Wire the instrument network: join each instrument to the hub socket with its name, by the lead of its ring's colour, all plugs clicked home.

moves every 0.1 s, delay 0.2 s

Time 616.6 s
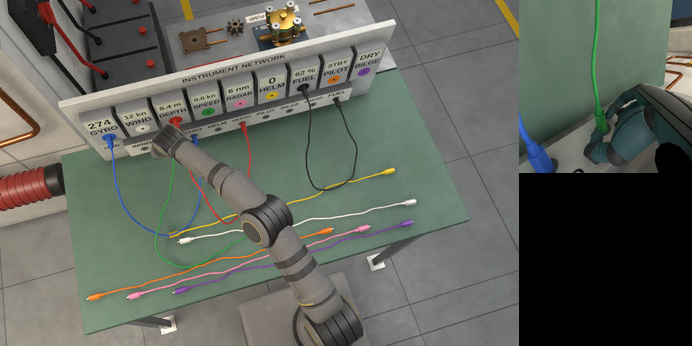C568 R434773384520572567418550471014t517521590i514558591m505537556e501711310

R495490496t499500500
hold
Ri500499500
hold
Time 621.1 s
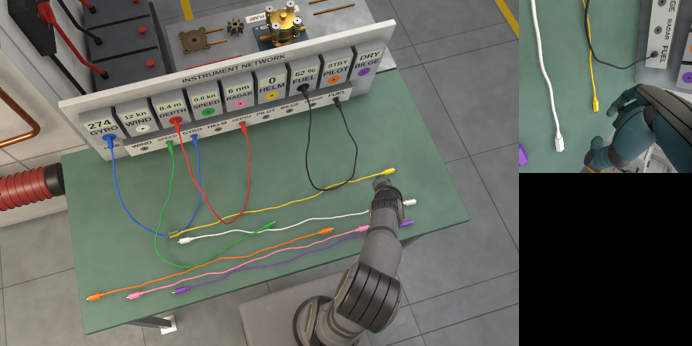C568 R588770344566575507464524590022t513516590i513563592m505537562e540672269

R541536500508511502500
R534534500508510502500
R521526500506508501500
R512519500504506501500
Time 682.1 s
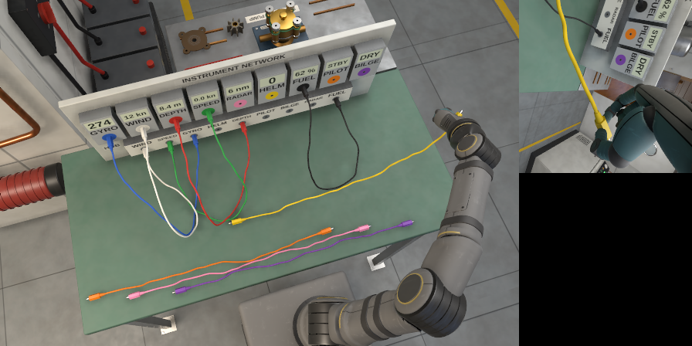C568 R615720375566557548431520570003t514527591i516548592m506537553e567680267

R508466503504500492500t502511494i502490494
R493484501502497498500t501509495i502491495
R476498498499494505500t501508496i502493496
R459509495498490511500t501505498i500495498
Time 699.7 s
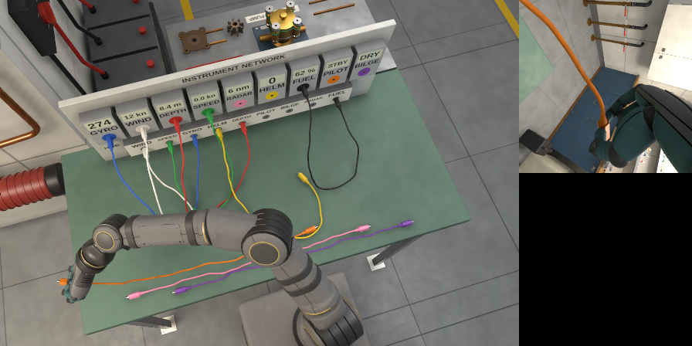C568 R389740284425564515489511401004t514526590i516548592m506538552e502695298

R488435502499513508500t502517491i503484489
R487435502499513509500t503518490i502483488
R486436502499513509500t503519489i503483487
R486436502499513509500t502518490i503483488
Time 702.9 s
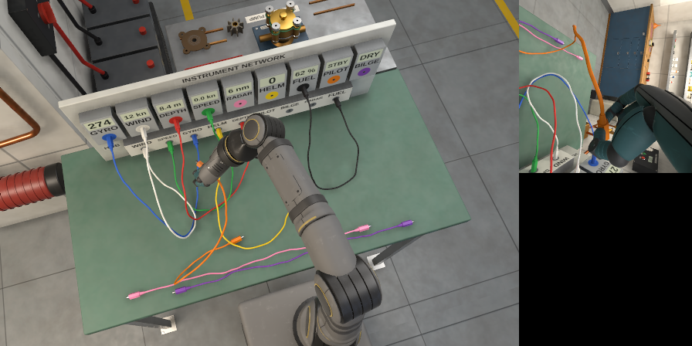C568 R468719344460579546437512424004t515526591i515547592m506538552e533673272

R534537532504509495500t501514493i503487491
R521524520t501515492
Rt501516492i503486490
R503503502t500512494i502489493
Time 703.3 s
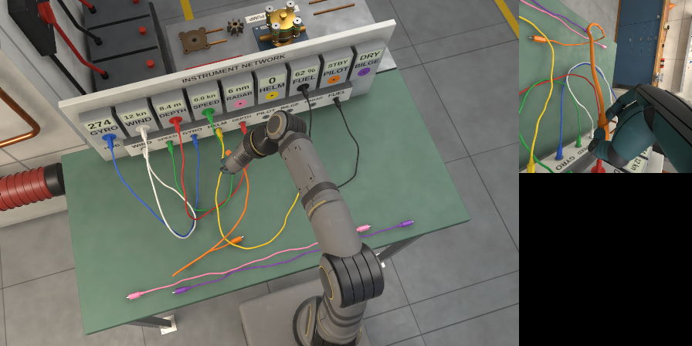C568 R481733356470579553430519431004t515526591i515547592m506538552e535674277

Rt500507497i502493496
Ri501493496
R501502501
R509513511501503499500
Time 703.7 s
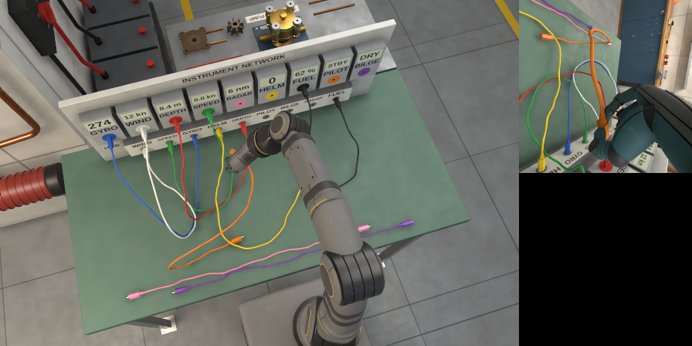C568 R483734357471579554429520433004t515526590i517547592m506538552e535674278

R520528524503507497500
R529541534504511496500
R531548539505513496500
R530551540506514497500t501509496i501491494
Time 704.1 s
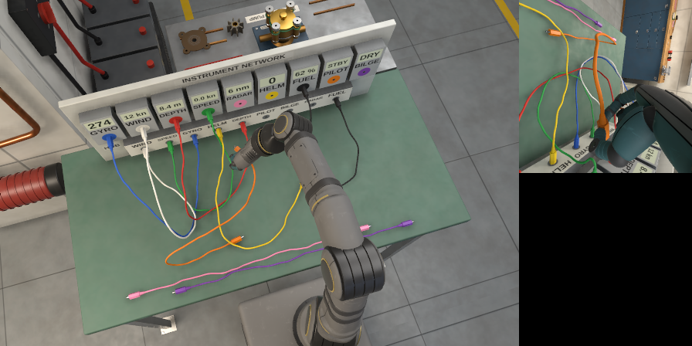C568 R487739362475579557426522436004t515526590i517547592m506538552e536674280

R528553541507515497500t501511495i501490493
R524554541508516498500t501513494i501488492
R521554541508517498500t502514493i501487491
R515550537507517499500t502516491i502485489
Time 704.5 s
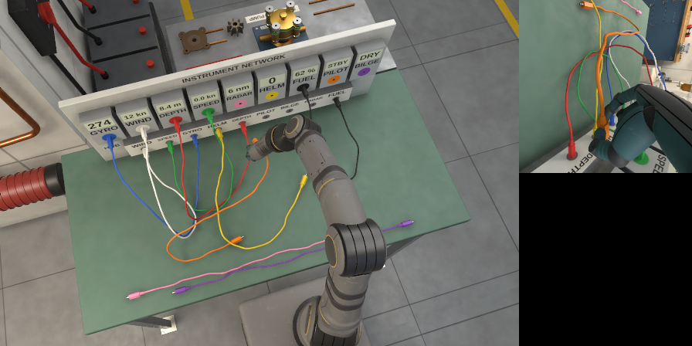C568 R497756375488575565418529450004t515526590i517547592m506538552e538678290

R511544532506515499500t502517491
R506534523505512499500
R504523516504508499500
R501513509503505500500t501516491i503486490
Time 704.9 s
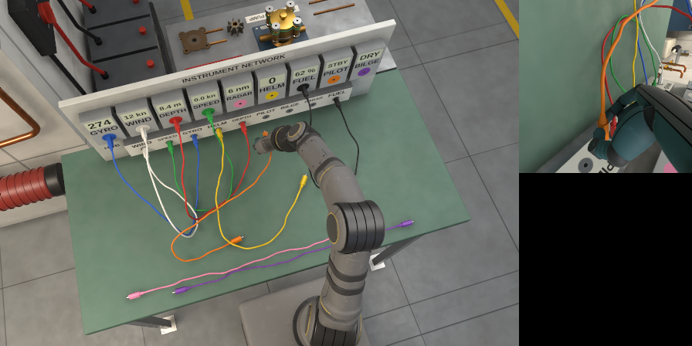C568 R502772388501570571411533468004t516526591i515547591m506538552e541685300

Rt501513493i503488492
Rt500508496i502492495
Rt500507497i501494496
hold
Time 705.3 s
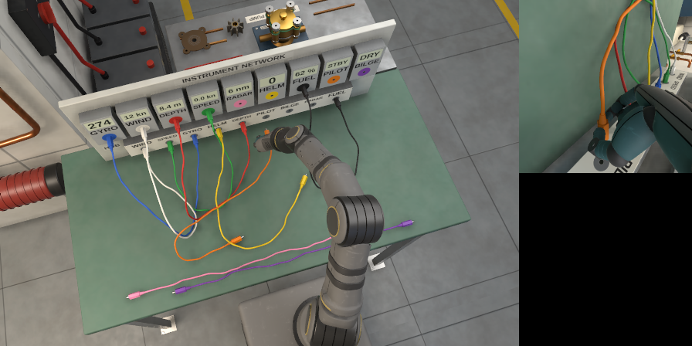C568 R503776391505568573410534475004t516526591i515547591m506538552e541688304

Ri501493496
Rt500508497
Ri502492495
R500501500t500509496i501491495
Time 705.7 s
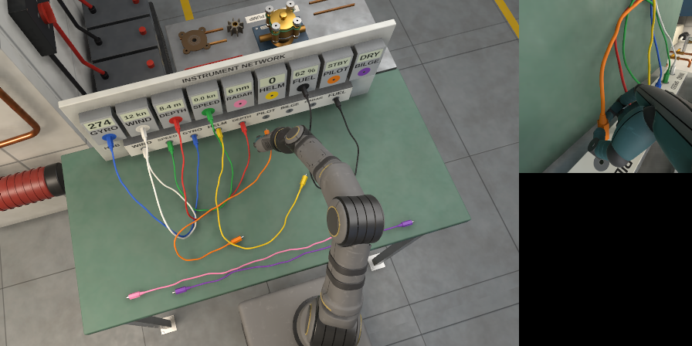C568 R503776391505568573410534475004t516526591i516547591m506538552e542688304

hold
hold
R502500505500499500500
R504499510499498500500
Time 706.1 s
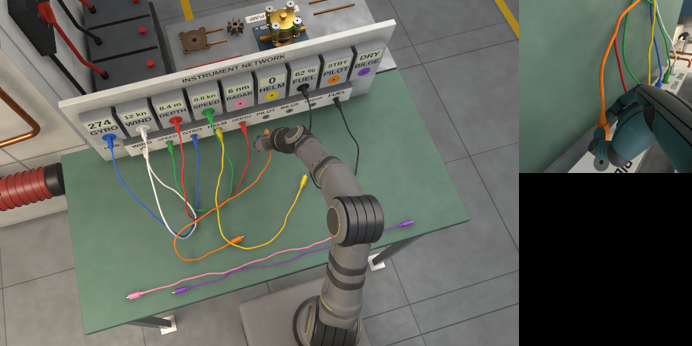C568 R503776391505568573410534475004t515526591i515548592m506538552e542688304

R504499515499496500500
R504498517499496500500
R502499516500497500500
R501499513500497500500
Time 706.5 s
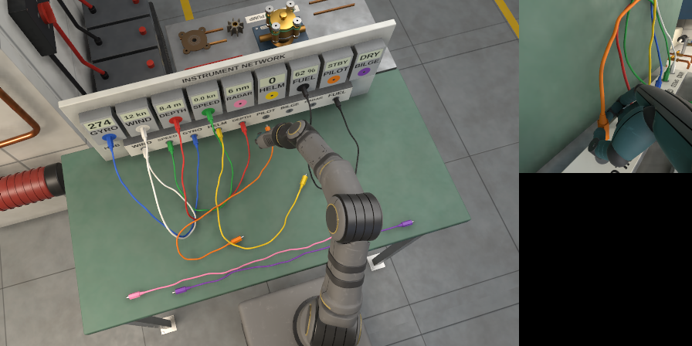C568 R504775394503569573410534472004t515526591i515548592m506538552e541690306

R500500508
hold
R500501501
hold
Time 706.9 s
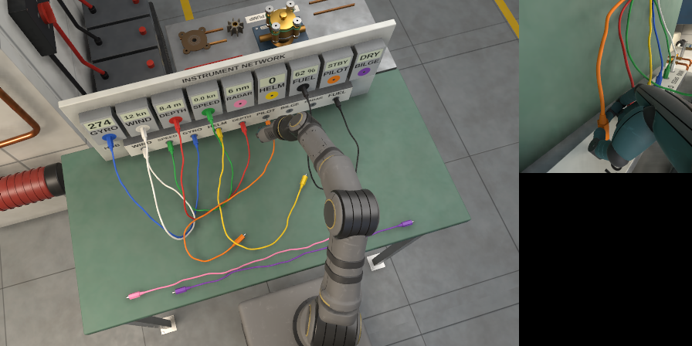C568 R504775398501569573411534469004t515526591i515548592m506538552e541692308

hold
R500501502
R500501503
R499501505
R498501506
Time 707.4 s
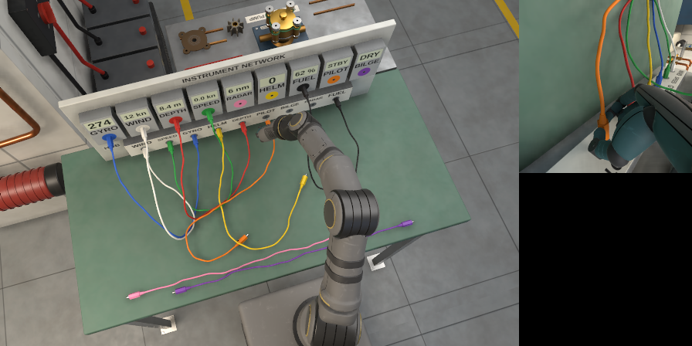C568 R504775398501569573411534469004t515526591i515548592m506538552e541693309

R498501506
R499501505
hold
Rt500511496i502489494
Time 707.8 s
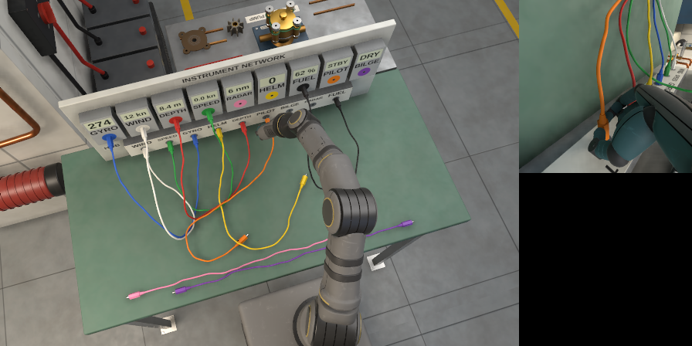C568 R504775400501569572411534469004t515526591i515548592m506538552e540694310

R500501502t500513494i502488492
Rt501514493i503486491
Rt501516492i502485490
Rt501517491i502484489
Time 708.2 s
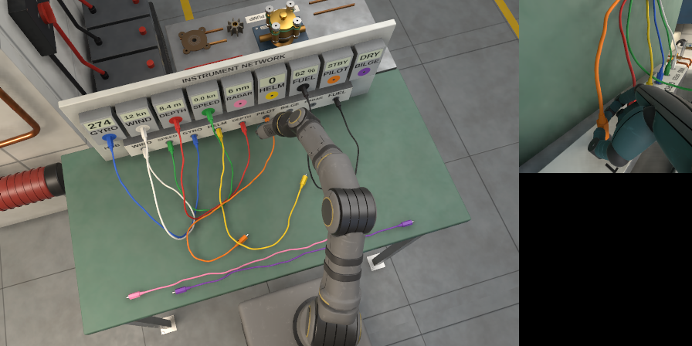C568 R504775401501569573411534469004t516526591i517547592m506538552e540694310

R500500503t502524484i505478482m500500501
R501499505t503526482i506477480
R500499507
R499500509
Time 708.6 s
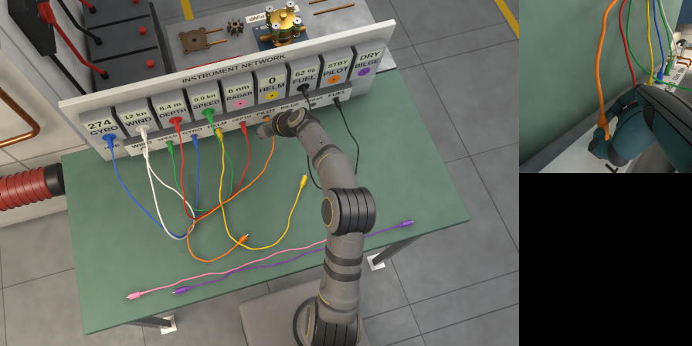C568 R503775401501569573411534469004t516526591i516547592m506538552e540694310

R499500510t502526482i506476479
R500500511
R501500510
R501500510
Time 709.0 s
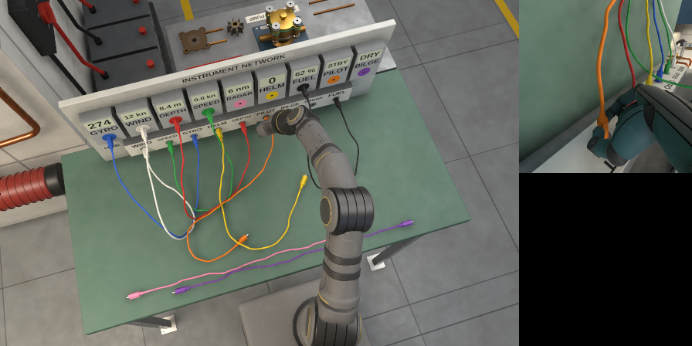C568 R503775402501569572411534468003t517527591i516548592m506538553e539695311

R501500511
hold
hold
hold
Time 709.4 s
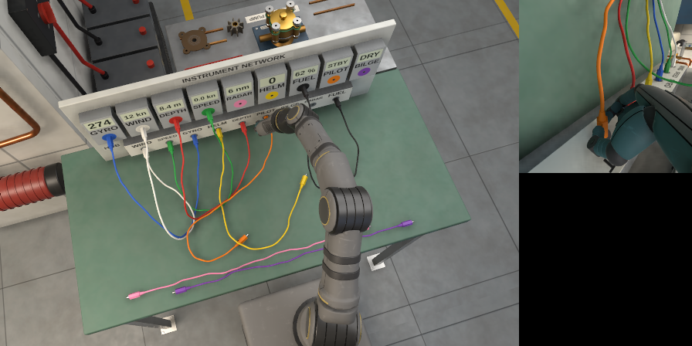C568 R503775403500569572411534468003t518527591i516548592m506538553e539696312

R502500507t500521487i504480486
R503500504t499508496i501492496
R504500502t500499500i500500501
R504500501t500498500i500501500
Rt500497500i500501499
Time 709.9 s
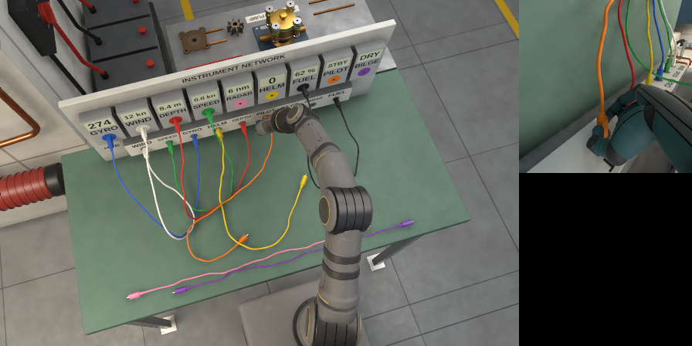C568 R503775403501569572411534468003t519528590i515548592m506538553e539696312

R502499500t500496500i500501499
R501497499t499494500i500505499m500500501
R499493498t497495500i499508499m500499504
R497487496i499508498m500498506
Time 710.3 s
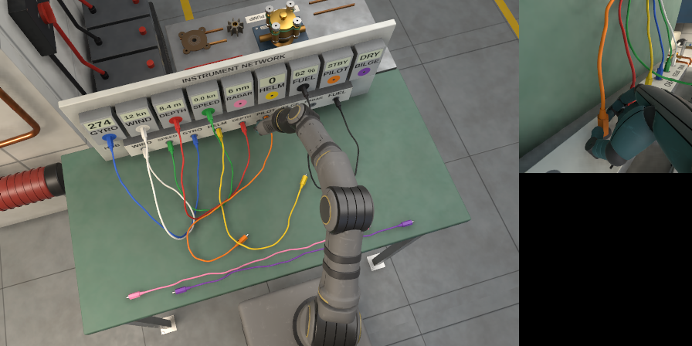C568 R503774403501569573411534469008t518524590i515552592m506538553e540696311

R495483495t497499500i499504499m500499506
R494482494i499500500m500500505
R495484495i500498501m500500504
R497490497
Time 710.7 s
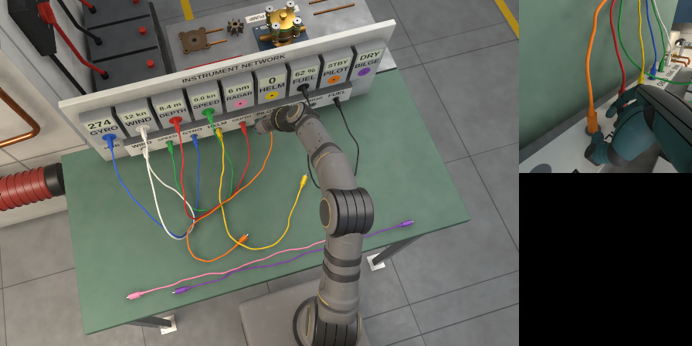C568 R502770402501569573411534469015t515521590i514559591m506536559e539693310

R499495499
hold
hold
hold
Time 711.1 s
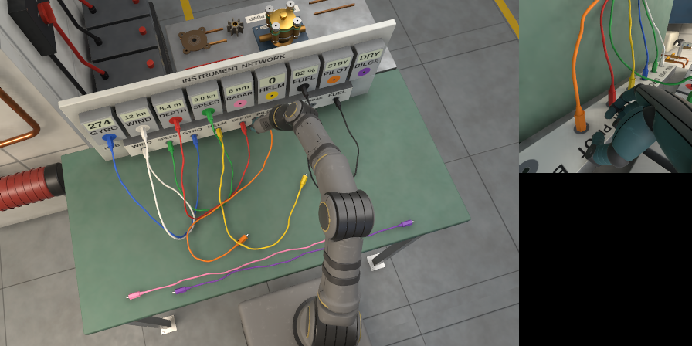C568 R501766401501569573411534469014t515520590i514558592m506536562e538691307

R500496498499498500500t499495500i499506500
R502491494499496501500
R509480487498492503500t499495500
R517471479496488505500
R529466469495486506500
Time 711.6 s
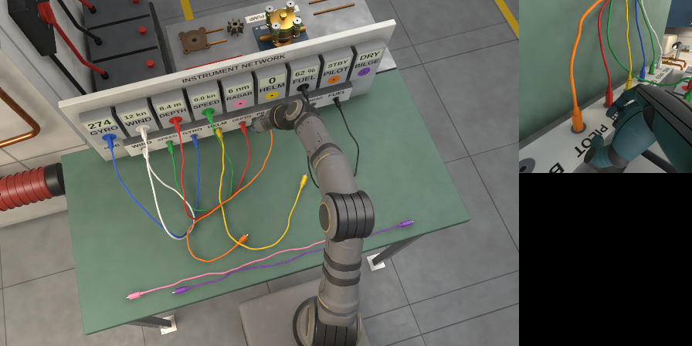C568 R501764400499569572412533466020t514517590i514562592m506536562e538691307

R538466461494486506500
R544470455494489506500
R546475450494492506500
R544484446494497506500
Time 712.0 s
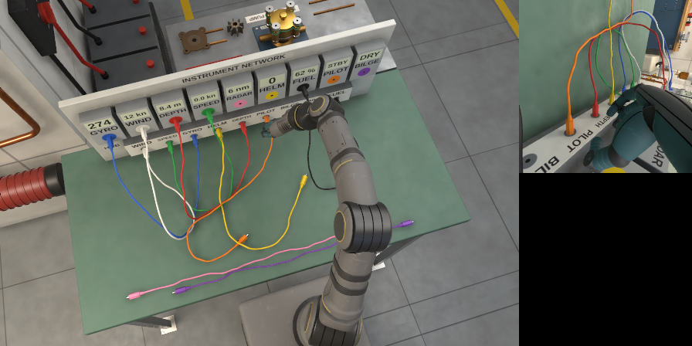C568 R511753389484572567416526452023t514515590i513564592m506536562e544685300

R541493444494503505500
R532507449495508504500
R523519458496513503500
R515530467496515503500e503493476
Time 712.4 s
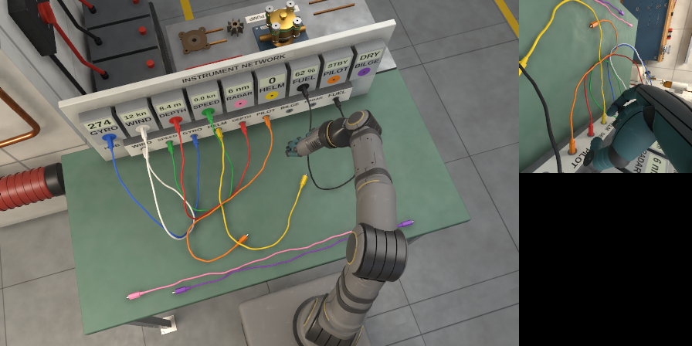C568 R525748371478575562416517449023t514515590i513564592m506536562e547678287

R509538477497517502500e517498483
R505544483498517502500e530503488
R502550490499518501500e543510495
R500556495500519501500e557521502
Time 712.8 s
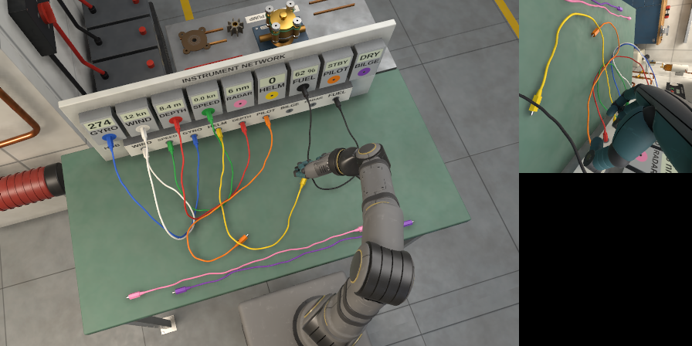C568 R530758361486577563408513464023t514515590i513564592m506536562e547675278

R498556499501519501500e563531507
R497550502501516500500e559537510
R497540503501512500500
R498528503501508500500
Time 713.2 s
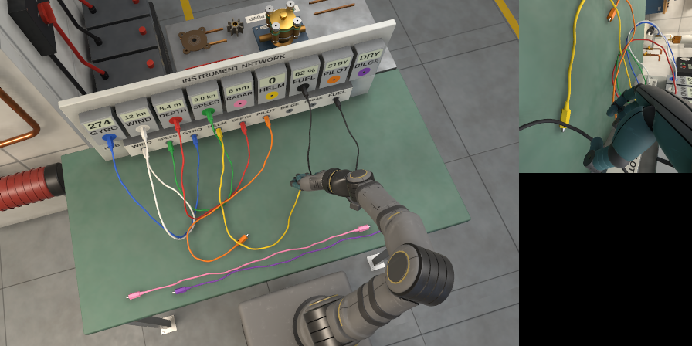C568 R530776359499577564402511485023t514515590i513564592m506536562e564681278

R499518502500505500500
hold
R500504500
hold
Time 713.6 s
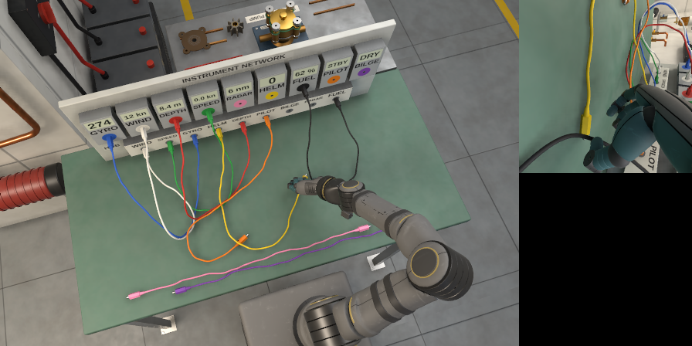C568 R530785360505576565401511494023t514515590i513564592m506536562e577691281

hold
R499504504500502500500t501504500i501495500
R499509507500503500500
R498513508500504500500t500504500i500495500
R498516507500504500500t500503500i500496500
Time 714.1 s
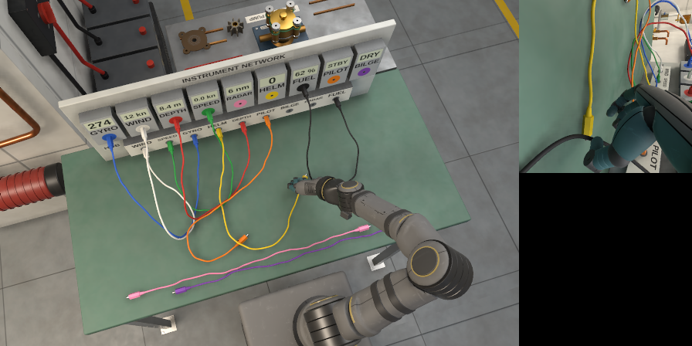C568 R530785360506576564401512495020t514516590i514561592m506536562e578691282

R499515504
R498512503500502500500t500502500
R495508503t500503500
R490504504t500500499i500497499
